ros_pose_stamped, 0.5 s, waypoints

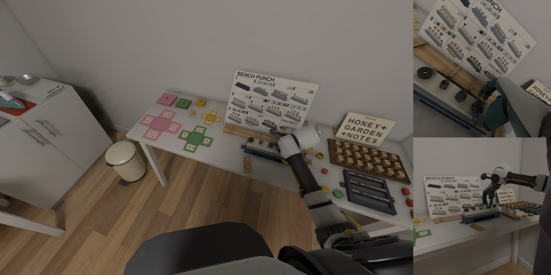R 467 -456 891, 3 -1 -100, 86 -50 3, 38, tips 16 20 124, 24 73 125, 6 73 125, -10 41 62, -21 39 57. Base. Camera 69 -18 1517, 63 -10 -77, -17 -99 0
pose: {position: {x: 0.4670, y: -0.4558, z: 0.8909}, orientation: {x: 0.867, y: 0.499, z: 0.009, w: 0.014}}
gripper: {position: 0.0380}
thumb: {thumb_x: 0.0155, thumb_y: 0.0201, thumb_z: 0.1243}
index: {index_x: 0.0238, index_y: 0.0733, index_z: 0.1255}
middle: {middle_x: 0.0060, middle_y: 0.0730, middle_z: 0.1248}
ring: {ring_x: -0.0102, ring_y: 0.0406, ring_z: 0.0620}
little: {little_x: -0.0214, little_y: 0.0393, little_z: 0.0566}
base: {forward: 0.0000, left: 0.0000, turn_left: 0.000}

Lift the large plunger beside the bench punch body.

pose: {position: {x: 0.5246, y: -0.4375, z: 0.9319}, orientation: {x: 0.866, y: 0.499, z: 0.009, w: 0.013}}
gripper: {position: 0.0453}
thumb: {thumb_x: 0.0154, thumb_y: 0.0165, thumb_z: 0.1243}
index: {index_x: 0.0234, index_y: 0.0767, index_z: 0.1255}
middle: {middle_x: 0.0060, middle_y: 0.0771, middle_z: 0.1248}
ring: {ring_x: -0.0102, ring_y: 0.0406, ring_z: 0.0647}
little: {little_x: -0.0208, little_y: 0.0392, little_z: 0.0595}
